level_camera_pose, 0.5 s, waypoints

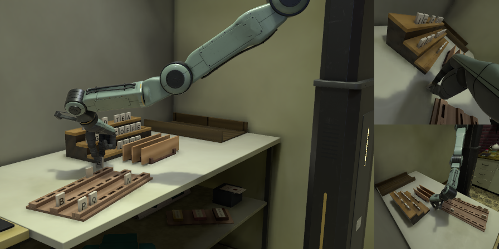R -315 432 1477, 2 100 4, 45 -5 89, 0, tips 19 43 148, 22 65 150, 8 52 87, -13 48 77. Base. Camera 477, 0 20 98, 100 -1 0
R421608619502600504545495589000t500500500i500500500m500500500r500500500 B500500500

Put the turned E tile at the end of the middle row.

R425598632501600505531495595000t501507499i501493498m500500494r500500495
